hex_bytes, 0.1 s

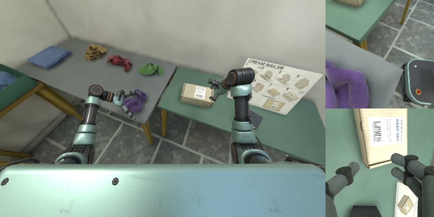R 310 516 442, -1 90 44, 30 -42 86, 46, tips 0 -39 145, 12 24 146, -12 25 147. L -166 583 389, 82 57 5, 7 0 -100, 126, tips 0 94 132, 12 -92 134, -12 -93 134. Base. Head 0 58. Camera 713, 0 85 53, 100 0 0

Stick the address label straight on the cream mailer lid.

done
